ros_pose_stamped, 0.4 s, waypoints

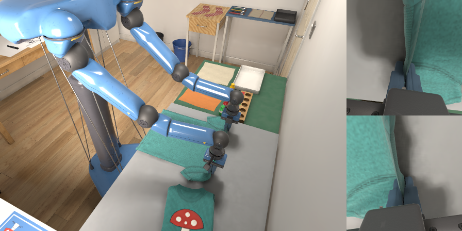R 660 -133 28, -3 0 -100, 100 0 -3, 6. L 662 173 27, -4 0 -100, -100 0 4, 7. Base. Camera 730 -774 958, -29 67 -68, 92 40 1
right_pose: {position: {x: 0.6605, y: -0.1332, z: 0.0278}, orientation: {x: -0.709, y: -0.705, z: 0.013, w: 0.011}}
right_gripper: {position: 0.0062}
left_pose: {position: {x: 0.6622, y: 0.1726, z: 0.0274}, orientation: {x: 0.706, y: -0.708, z: -0.013, w: 0.014}}
left_gripper: {position: 0.0065}
base: {forward: 0.0000, left: 0.0000, turn_left: 0.000}

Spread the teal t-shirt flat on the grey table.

right_pose: {position: {x: 0.6744, y: -0.1335, z: 0.0301}, orientation: {x: -0.709, y: -0.705, z: -0.020, w: -0.019}}
right_gripper: {position: 0.0472}
left_pose: {position: {x: 0.6759, y: 0.1724, z: 0.0299}, orientation: {x: 0.706, y: -0.708, z: 0.017, w: -0.018}}
left_gripper: {position: 0.0473}
base: {forward: -0.0003, left: 0.0000, turn_left: 0.000}
